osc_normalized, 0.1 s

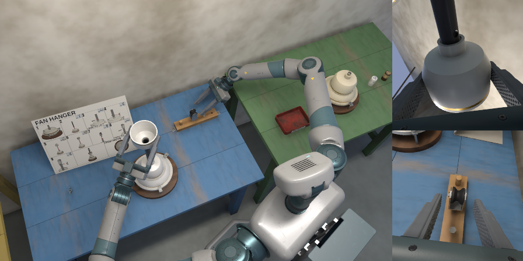R 705 -236 119, 24 67 -71, 94 -35 0, 56. L 632 137 419, 39 -85 34, 91 42 0, 102. Base. Camera 31 469 1655, 34 -34 -88, -69 -72 2

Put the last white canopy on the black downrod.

[0.000, 0.000, 0.000, 0.000, 0.000, 0.000, 0.12, 0.000, -0.002, -0.088, 0.000, 0.000, 0.000, -0.43, 0.000, 0.000, 0.000]
